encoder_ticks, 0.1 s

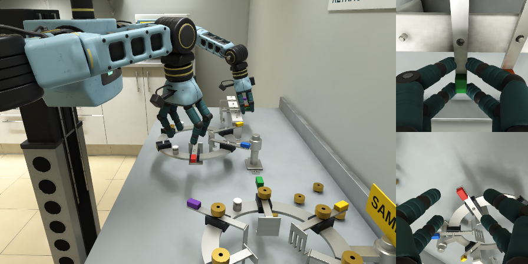R joints 103 83 -94 134 -81 87 82, 363 -260 198, 8 13 -99, -86 52 0, 49, tips 19 -32 131, 19 33 131, -19 32 131, -19 -32 131. L joints 99 43 -112 88 -94 64 137, 578 223 98, 25 0 -97, 1 100 0, 7, tips 19 10 130, 19 -13 131, -19 -12 131, -19 11 130. Torso joints 702. Base. Camera 408 -861 452, -3 92 -39, 100 3 0
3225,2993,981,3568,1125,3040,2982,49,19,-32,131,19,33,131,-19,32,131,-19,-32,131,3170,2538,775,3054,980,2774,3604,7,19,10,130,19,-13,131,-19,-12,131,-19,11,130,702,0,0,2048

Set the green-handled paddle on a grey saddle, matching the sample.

3225,2995,981,3570,1125,3040,2983,49,19,-33,131,19,33,131,-19,32,131,-19,-33,131,3234,2566,787,3116,1011,2829,3604,0,19,-21,108,19,32,91,-19,34,90,-19,-33,90,702,0,0,2048
